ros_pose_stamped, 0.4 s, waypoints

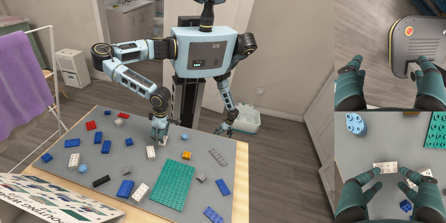R 363 -282 878, 0 0 -100, 87 -50 0, 38, tips 18 -27 130, 19 27 130, -19 25 130, -19 -26 130. L 58 268 469, 0 -17 -98, 0 -98 17, 112, tips 19 66 131, 19 -66 131, -19 -66 131, -19 66 131. Base. Camera 947 -386 1499, -76 17 -62, 20 98 3
right_pose: {position: {x: 0.3630, y: -0.2823, z: 0.8776}, orientation: {x: -0.865, y: -0.502, z: 0.000, w: 0.001}}
right_gripper: {position: 0.0382}
right_thumb: {thumb_x: 0.0185, thumb_y: -0.0274, thumb_z: 0.1300}
right_index: {index_x: 0.0186, index_y: 0.0271, index_z: 0.1299}
right_middle: {middle_x: -0.0186, middle_y: 0.0249, middle_z: 0.1298}
right_ring: {ring_x: -0.0186, ring_y: -0.0262, ring_z: 0.1299}
left_pose: {position: {x: 0.0585, y: 0.2677, z: 0.4691}, orientation: {x: 0.996, y: 0.001, z: -0.001, w: 0.088}}
left_gripper: {position: 0.1117}
left_thumb: {thumb_x: 0.0186, thumb_y: 0.0661, thumb_z: 0.1311}
left_index: {index_x: 0.0186, index_y: -0.0661, index_z: 0.1311}
left_middle: {middle_x: -0.0186, middle_y: -0.0661, middle_z: 0.1311}
left_ring: {ring_x: -0.0186, ring_y: 0.0661, ring_z: 0.1311}
base: {forward: 0.0000, left: 0.0000, turn_left: 0.000}

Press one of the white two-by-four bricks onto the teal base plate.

right_pose: {position: {x: 0.4212, y: -0.2747, z: 0.8942}, orientation: {x: -0.951, y: -0.310, z: 0.002, w: -0.002}}
right_gripper: {position: 0.0251}
right_thumb: {thumb_x: 0.0185, thumb_y: -0.0258, thumb_z: 0.1316}
right_index: {index_x: 0.0186, index_y: 0.0256, index_z: 0.1315}
right_middle: {middle_x: -0.0186, middle_y: 0.0254, middle_z: 0.1313}
right_ring: {ring_x: -0.0186, ring_y: -0.0255, ring_z: 0.1312}
left_pose: {position: {x: 0.0592, y: 0.2680, z: 0.4687}, orientation: {x: 0.996, y: 0.001, z: -0.001, w: 0.088}}
left_index: {index_x: 0.0186, index_y: -0.0661, index_z: 0.1310}
left_middle: {middle_x: -0.0186, middle_y: -0.0661, middle_z: 0.1310}
left_ring: {ring_x: -0.0186, ring_y: 0.0661, ring_z: 0.1310}
base: {forward: -0.0001, left: 0.0000, turn_left: 0.000}
